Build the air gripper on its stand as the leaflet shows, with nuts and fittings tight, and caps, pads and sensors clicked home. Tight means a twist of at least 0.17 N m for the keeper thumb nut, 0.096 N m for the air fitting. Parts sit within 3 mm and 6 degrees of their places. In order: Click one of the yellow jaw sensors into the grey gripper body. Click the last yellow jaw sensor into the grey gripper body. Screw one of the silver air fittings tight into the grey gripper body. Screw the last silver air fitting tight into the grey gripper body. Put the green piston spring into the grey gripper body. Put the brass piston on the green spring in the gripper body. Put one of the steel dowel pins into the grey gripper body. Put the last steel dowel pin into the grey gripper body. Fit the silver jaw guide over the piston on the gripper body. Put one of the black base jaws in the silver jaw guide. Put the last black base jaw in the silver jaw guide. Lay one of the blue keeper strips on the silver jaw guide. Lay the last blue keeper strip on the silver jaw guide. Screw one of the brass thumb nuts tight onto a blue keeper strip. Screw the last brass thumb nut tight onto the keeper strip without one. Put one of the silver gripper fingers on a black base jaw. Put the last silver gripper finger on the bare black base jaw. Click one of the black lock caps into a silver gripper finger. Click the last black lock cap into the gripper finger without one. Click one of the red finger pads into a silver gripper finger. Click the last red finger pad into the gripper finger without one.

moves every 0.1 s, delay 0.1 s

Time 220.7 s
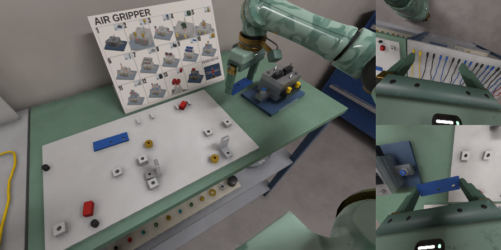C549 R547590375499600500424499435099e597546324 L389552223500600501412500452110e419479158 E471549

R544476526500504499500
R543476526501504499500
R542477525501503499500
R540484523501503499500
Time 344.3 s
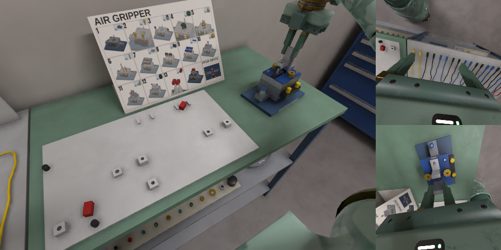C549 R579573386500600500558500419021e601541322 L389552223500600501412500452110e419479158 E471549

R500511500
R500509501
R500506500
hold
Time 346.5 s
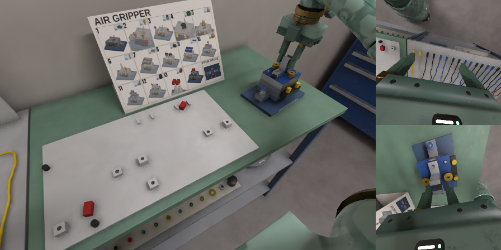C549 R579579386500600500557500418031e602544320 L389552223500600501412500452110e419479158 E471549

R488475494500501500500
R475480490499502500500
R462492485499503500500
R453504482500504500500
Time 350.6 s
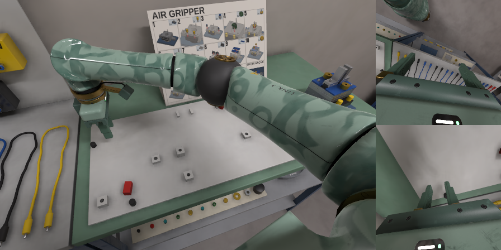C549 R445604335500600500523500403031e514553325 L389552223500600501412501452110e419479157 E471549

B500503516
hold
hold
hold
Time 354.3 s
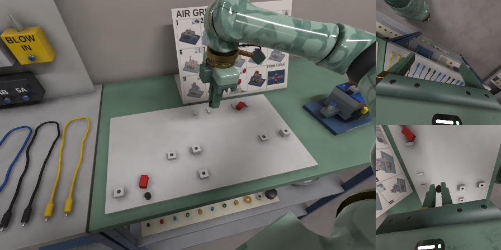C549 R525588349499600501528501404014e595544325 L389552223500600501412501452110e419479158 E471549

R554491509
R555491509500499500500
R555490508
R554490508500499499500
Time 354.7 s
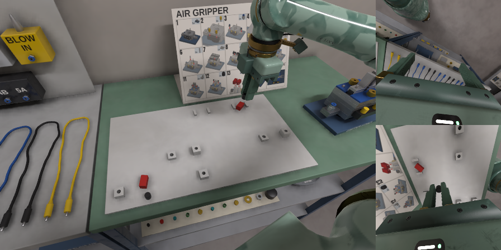C549 R548584353499600500529500404014e610540313 L389552223500600501412501452110e419479158 E471549

R554491509501499499500
R553491509501499500500
R553490509500499500500
R553491508500499499500
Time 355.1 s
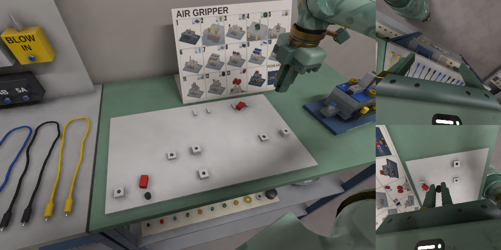C549 R571580356499600500531500405014e620537302 L389552223500600501412501452110e419479158 E471549

R554491509500499499500
R554490509
R553490508501499500500
R554491508
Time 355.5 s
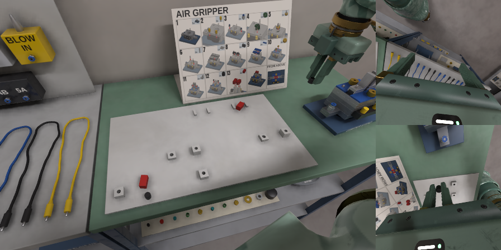C549 R594576360499600499532500405014e624534295 L389552223500600501412501452110e419479158 E471549

R553491509501499499500
R553491509
R553491509500499499500
R553491509501498499500
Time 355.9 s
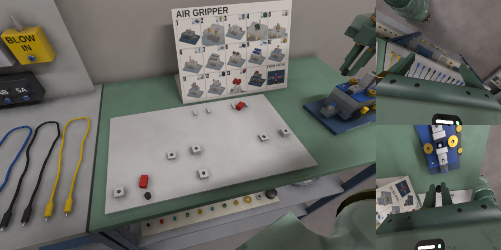C549 R617572364499600500534500406014e624534294 L389552223500600501412501452110e419479158 E471549

R551493510
R547498509
R535509506
R522519504
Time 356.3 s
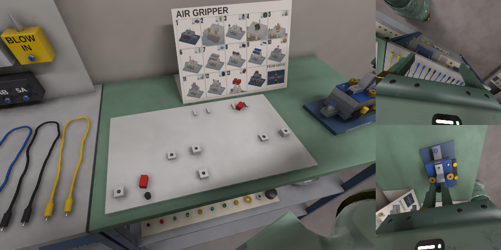C549 R638571367499600500535500406014e621535300 L389552223500600501412501452110e419479158 E471549

R511521503
R504518502
R500511501
hold
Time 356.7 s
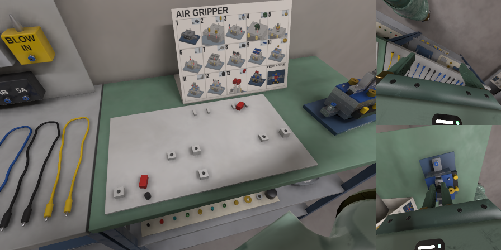C549 R643579368500600500535500406014e621536299 L389552223500600501412500452110e419479158 E471549

hold
hold
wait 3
R500499499500499500500
hold
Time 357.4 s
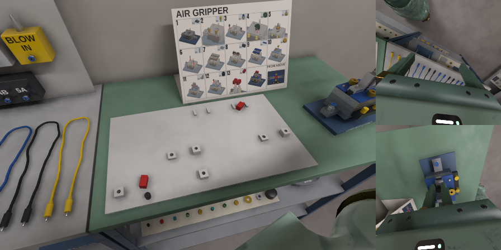C549 R642579368500600500536500407014e621536299 L389552223500600501412500452110e419479158 E471549

hold
R500500500
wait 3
R499499500
hold
R499500500
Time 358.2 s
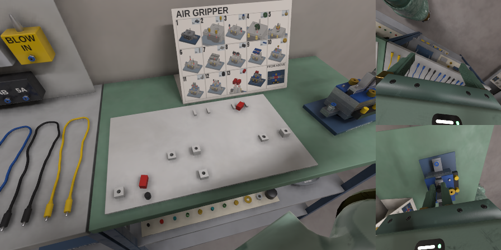C549 R642579368500600500536500407014e621536299 L389552223500600501412500452110e419479158 E471549

hold
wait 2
R501503499
R502507498
R501508499
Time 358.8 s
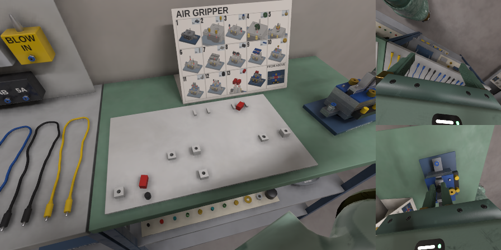C549 R642580368500600500536500407014e621536299 L389552223500600501412500452110e419479158 E471549

R500506499
R500503500
hold
hold
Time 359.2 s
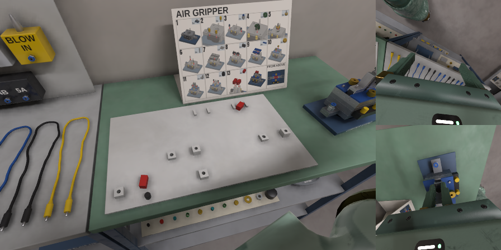C549 R642583368500600500536500407014e622536299 L389552223500600501412500452110e419479158 E471549

hold
R500503500
R500506500
R500508499
R500510500
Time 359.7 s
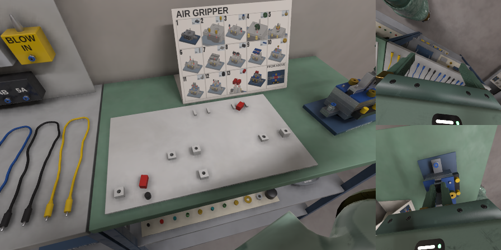C549 R643584368500600501536501407014e622536298 L389552223500600501412501452110e419479159 E471549

R500510500499500500500
R500508500
R501502500
R501496500
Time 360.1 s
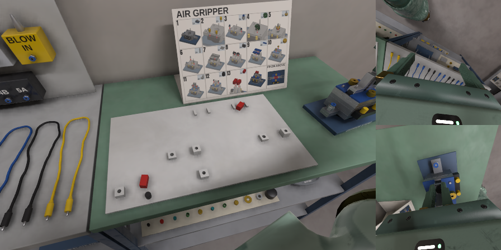C549 R643584368500600501536501407015e622536299 L389552223500600501412501452110e419479159 E471549

R500495500
hold
hold
R500498500
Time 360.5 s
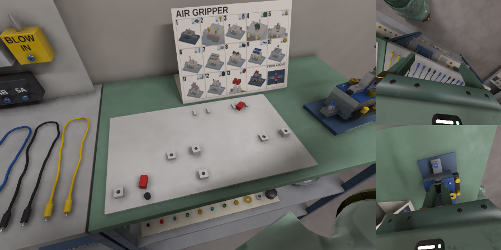C549 R642584367500600500536500407014e622536298 L389551223500600501412500452110e419479158 E471549

R500500500500500500510
hold
hold
hold
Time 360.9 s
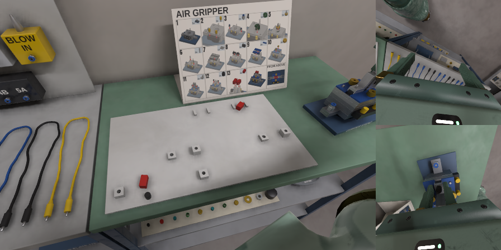C549 R642584368500600500536500407024e621536299 L389552223500600501412500452110e419479158 E471549

R500498499
R500487499
R498476498
R490470494500501500500
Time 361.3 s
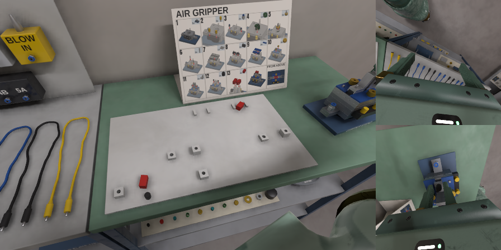C549 R642579367500600500536500407024e621535299 L389552223500600501412500452110e419479158 E471549

R479469490500502500506
R467480484500504500500e511495480
R456494479499506500500e513498473
R450504476499506501500e512497473
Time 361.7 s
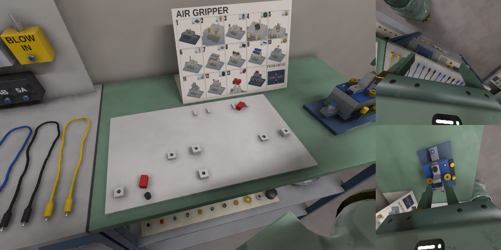C549 R626571361501600501529501404030e625534291 L389552223500600501412500452110e419479159 E471549

R449508475499506501500
R449510475498506501500
R448510476498506502500
R448509476499506502500
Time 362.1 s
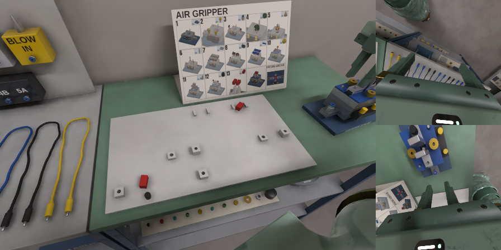C549 R607575352501600500522500402030e628532283 L389552223500600501412500452110e418479159 E471549

R449509475499506501500
R449509475499505501500e499500502
R449509476499505501500e498501506
R448509476499506501500e496503512
